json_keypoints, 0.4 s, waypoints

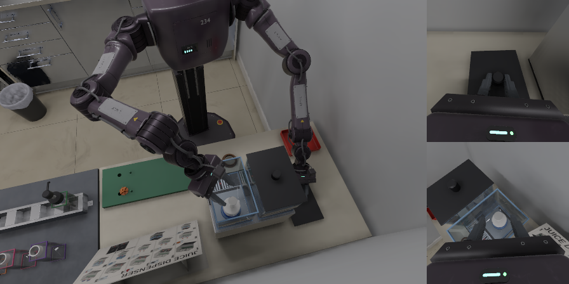R 686 -128 386, 44 41 -80, 68 -74 0, 55. L 749 214 32, 74 -24 -63, -31 -95 0, 27. Base. Camera 856 -222 1068, -44 16 -88, 39 92 -2
{"right": {"points": [632.6, -176.6, 482.3, 660.5, -100.3, 386.4, 711.3, -155.4, 386.6]}, "left": {"points": [659.8, 243.2, 107.6, 741.4, 192.2, 32.2, 755.8, 236.7, 32.2]}, "base": [0.0, 0.0, 0.000]}

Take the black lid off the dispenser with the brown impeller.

{"right": {"points": [643.4, -167.3, 449.2, 671.3, -91.0, 353.2, 722.1, -146.1, 353.5]}, "left": {"points": [660.1, 243.0, 107.4, 743.8, 198.2, 32.1, 754.2, 230.2, 32.1]}}
